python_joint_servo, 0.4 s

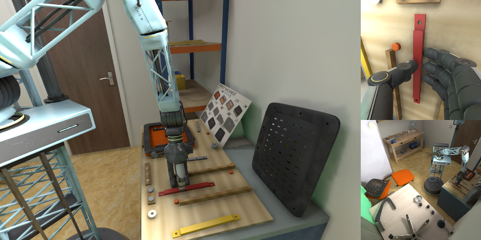R joints -46 54 13 118 -71 30 -18, 418 402 38, 24 -20 -95, -74 60 -31, 11, tips 0 -18 176, 30 15 178, 0 16 178, -30 16 178. Torso joints 689. Base. Camera 798 -8 588, -60 68 -43, 77 64 -5
arm.servo_j([-0.807, 0.935, 0.226, 2.057, -1.248, 0.530, -0.306])
arm.gripper.move(0.011)
arm.move_thumb(0.000, -0.018, 0.176)
arm.move_index(0.030, 0.015, 0.178)
arm.move_middle(0.000, 0.016, 0.178)
arm.move_ring(-0.030, 0.016, 0.178)
torso.move(0.689)
base.move(0.000, 0.000, 0.000)

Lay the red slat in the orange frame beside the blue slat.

arm.servo_j([-0.809, 0.938, 0.223, 2.055, -1.252, 0.527, -0.302])
arm.gripper.move(0.001)
arm.move_thumb(0.000, -0.013, 0.176)
arm.move_index(0.030, 0.011, 0.179)
arm.move_middle(0.000, 0.012, 0.178)
arm.move_ring(-0.030, 0.012, 0.179)
